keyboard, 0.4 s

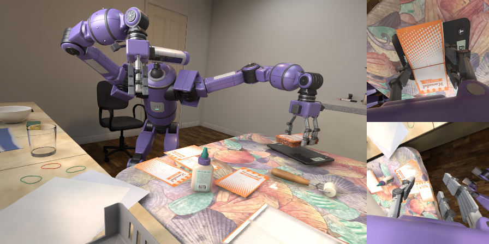R -159 66 760, 10 98 -20, -22 21 95, 70. L 523 235 856, 0 100 0, 42 0 -91, 83. Camera 307, 2 23 97, 100 -8 0

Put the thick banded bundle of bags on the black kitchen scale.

L> d1 f13 s2 x2
